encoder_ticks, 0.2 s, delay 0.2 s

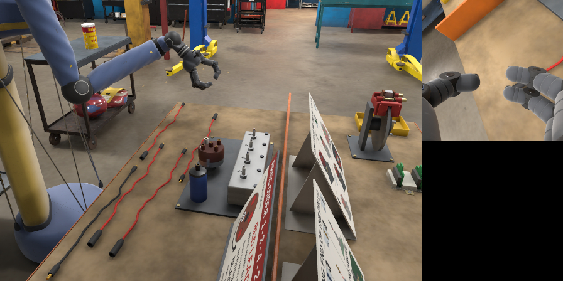R joints 10 20 -21 105 68 -72 119, 791 -423 176, 57 -42 -70, -82 -35 -45, 32, tips 0 -28 158, 15 26 160, -15 26 160. Torso joints 945. Base. Camera 172 -1796 686, 35 80 -48, 91 -41 -1
2164,2273,1811,3247,2819,1226,3402,32,0,-28,158,15,26,160,-15,26,160,945,0,0,2048

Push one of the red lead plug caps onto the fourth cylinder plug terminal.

2187,2179,1973,3210,2762,1076,3495,32,0,-28,158,15,26,160,-15,26,160,944,0,0,2048
